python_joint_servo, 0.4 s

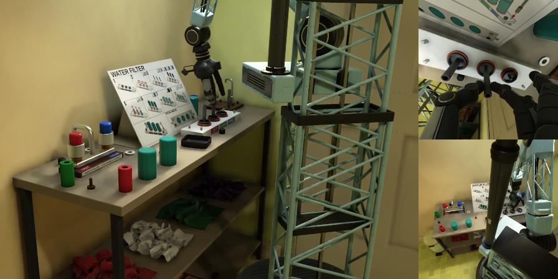R joints -47 36 -11 124 -8 31 68, 472 254 972, -2 -25 -97, 92 -39 8, 9, tips 0 -19 175, 30 94 176, 0 13 178, -30 94 176. Torso joints 636. Camera -1373 762 1400, 92 -25 -30, -25 -97 3
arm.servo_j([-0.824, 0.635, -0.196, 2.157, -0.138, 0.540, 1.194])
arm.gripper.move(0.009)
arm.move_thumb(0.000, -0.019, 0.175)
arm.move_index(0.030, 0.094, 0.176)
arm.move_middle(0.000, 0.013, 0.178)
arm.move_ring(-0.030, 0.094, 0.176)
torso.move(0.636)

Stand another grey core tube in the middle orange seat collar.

arm.servo_j([-0.823, 0.656, -0.195, 2.157, -0.137, 0.519, 1.196])
arm.gripper.move(0.000)
arm.move_thumb(0.000, 0.002, 0.166)
arm.move_middle(0.000, -0.019, 0.160)
